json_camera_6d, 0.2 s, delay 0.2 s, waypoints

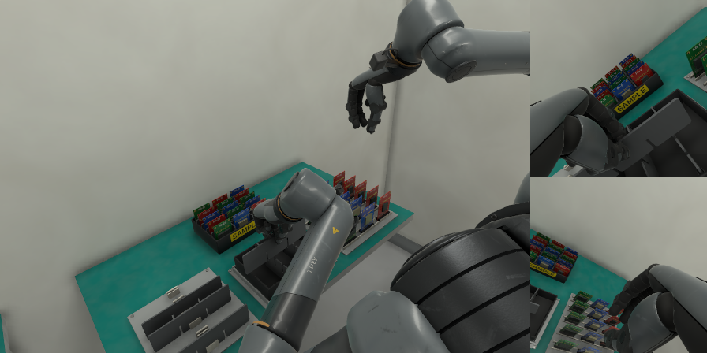R 206 -110 683, 9 85 52, -42 -44 79, 17, tips 17 30 124, 25 64 125, 6 64 124, -13 40 67. L 27 139 762, 4 82 57, 63 42 -65, 0, tips 16 -41 123, 24 -54 124, 6 -54 124, -13 -42 57. Camera 643, -9 -85 -52
{"right": {"position": [0.206, -0.110, 0.683], "rotation": [-0.903, 0.287, -0.320, -0.421, -0.437, 0.795], "gripper": 0.017, "thumb": [0.017, 0.030, 0.124], "index": [0.025, 0.064, 0.125], "middle": [0.006, 0.064, 0.124], "ring": [-0.013, 0.040, 0.067]}, "left": {"position": [0.027, 0.139, 0.762], "rotation": [0.774, -0.382, 0.505, 0.633, 0.418, -0.652], "gripper": 0.000, "thumb": [0.016, -0.041, 0.123], "index": [0.024, -0.054, 0.124], "middle": [0.006, -0.054, 0.124], "ring": [-0.013, -0.042, 0.057]}}

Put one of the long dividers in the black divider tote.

{"right": {"position": [0.206, -0.108, 0.684], "rotation": [-0.906, 0.283, -0.314, -0.414, -0.439, 0.798], "gripper": 0.018, "thumb": [0.017, 0.030, 0.123], "index": [0.025, 0.064, 0.125], "middle": [0.006, 0.063, 0.125], "ring": [-0.013, 0.040, 0.067]}, "left": {"position": [0.060, 0.141, 0.769], "rotation": [0.776, -0.381, 0.502, 0.629, 0.418, -0.655], "gripper": 0.000, "thumb": [0.022, -0.074, 0.106], "index": [0.023, -0.036, 0.116], "middle": [0.006, -0.039, 0.115], "ring": [-0.013, -0.041, 0.058]}}
